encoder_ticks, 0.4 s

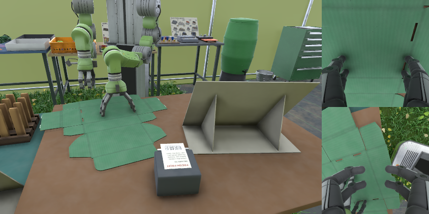R joints -26 -15 61 76 65 -155 -107, 445 -24 92, 10 4 -99, -94 -31 -11, 40, tips 18 -28 130, 18 28 131, -18 28 131, -18 -28 131. L joints -9 -16 62 61 39 -126 -4, 500 151 16, 11 7 -99, -55 84 0, 126, tips 21 75 146, 18 -76 145, -18 -74 147, -18 74 147. Torso joints 660. Base. Camera 1322 501 486, -88 -15 -45, -19 98 3
1751,1874,2743,2908,2788,288,834,40,18,-28,130,18,28,131,-18,28,131,-18,-28,131,1945,1862,2752,2739,2495,617,1997,126,21,75,146,18,-76,145,-18,-74,147,-18,74,147,660,0,0,2048

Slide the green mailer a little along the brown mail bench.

1751,1879,2745,2900,2790,285,837,40,18,-28,130,18,28,131,-18,28,131,-18,-29,131,2011,1913,2688,2733,2471,676,1825,121,18,71,148,18,-73,147,-18,-74,147,-18,74,147,659,0,0,2048
